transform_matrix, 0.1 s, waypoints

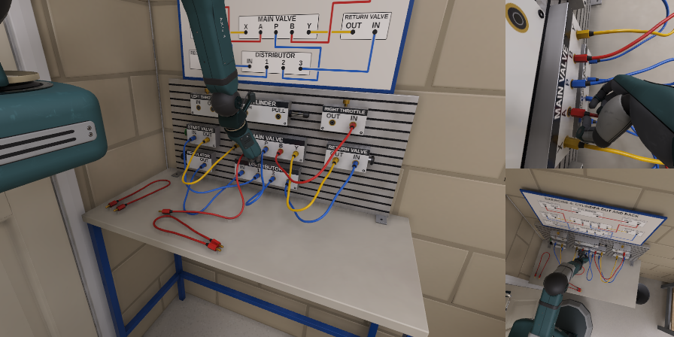R 671 12 167, 69 51 -52, -4 -69 -72, 9, tips 17 30 107, 17 65 108, 6 43 74. Camera -59 -391 466, 81 43 -39, 47 -88 2
matrix: 0.726 -0.040 0.687 0.671 -0.518 -0.688 0.508 0.012 0.452 -0.725 -0.520 0.167; gripper: 0.009; thumb: 0.017 0.030 0.107; index: 0.017 0.065 0.108; middle: 0.006 0.043 0.074

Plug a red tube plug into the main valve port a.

matrix: 0.725 -0.040 0.687 0.670 -0.519 -0.688 0.508 0.012 0.452 -0.725 -0.519 0.167; gripper: 0.010; index: 0.017 0.064 0.108; middle: 0.006 0.044 0.074
